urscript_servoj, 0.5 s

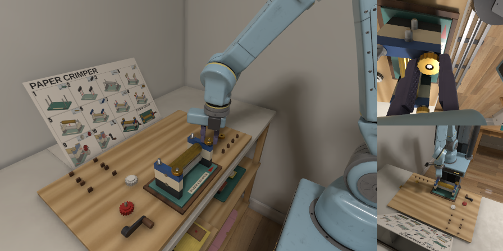R joints 8 17 18 128 -19 42 -108, 428 42 935, 0 0 -100, -92 -39 0, 25. Torso joints 477. Camera 207 479 1277, 50 -69 -52, -81 -59 2
servoj([0.1473, 0.2949, 0.3074, 2.2356, -0.3397, 0.7271, -1.8853])
rq_move(167)
set_torso([0.477])

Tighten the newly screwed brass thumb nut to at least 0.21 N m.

servoj([-0.0824, 0.2922, 0.0775, 2.2222, -0.2300, 0.7289, -0.9060])
rq_move(255)
